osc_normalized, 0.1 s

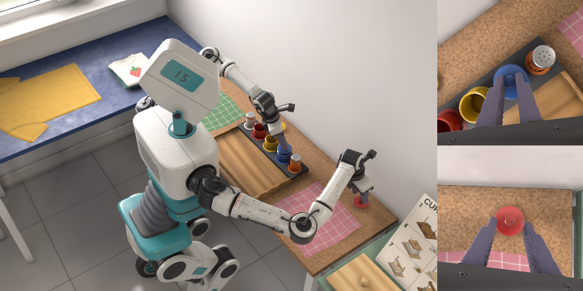R 592 -401 57, 34 -2 -94, -7 -100 0, 44. L 480 -66 99, 32 -15 -94, -43 -90 0, 18. Base. Camera -419 -1141 1512, 34 61 -71, 86 -51 -3

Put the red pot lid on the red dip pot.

[0.018, -0.001, -0.052, 0.000, 0.000, 0.000, 0.31, 0.001, 0.003, -0.026, 0.000, 0.000, 0.000, 1.00, 0.000, 0.000, 0.000]
